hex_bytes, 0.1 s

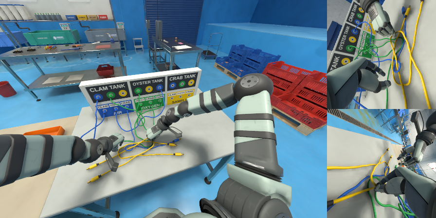R -61 526 337, -15 97 20, -88 -4 -47, 0, tips 12 35 106, 13 47 106, 5 38 53, -8 36 47. L -217 486 272, -23 97 13, -39 3 -92, 8, tips 13 -25 104, 13 -53 105, 5 -37 63, -8 -34 55. Base. Head -27 41. Camera 1369, 0 66 75, 100 0 0

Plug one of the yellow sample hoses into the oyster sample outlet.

80A7AF7E781E7ED831FFF800800800800800800800800800800800800800800800800800800E6C800800800800800800800800800800800800800800800800800
